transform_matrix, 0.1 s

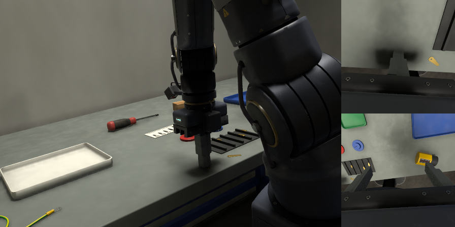R 469 -176 234, 0 0 -100, 0 -100 0, 110. L 311 179 13, 1 0 -100, 4 -100 0, 0. Camera -192 552 288, 83 -50 -25, -54 -84 -11
right matrix: 1.000 0.000 -0.002 0.469 0.000 -1.000 0.000 -0.176 -0.002 0.000 -1.000 0.234; gripper: 0.110
left matrix: 0.999 0.039 0.006 0.311 0.039 -0.999 0.004 0.179 0.006 -0.003 -1.000 0.013; gripper: 0.000

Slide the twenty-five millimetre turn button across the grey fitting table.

right matrix: 1.000 0.000 -0.001 0.469 0.000 -1.000 -0.001 -0.176 -0.001 0.001 -1.000 0.234
left matrix: 0.999 0.048 0.002 0.295 0.048 -0.999 -0.005 0.179 0.002 0.005 -1.000 0.010
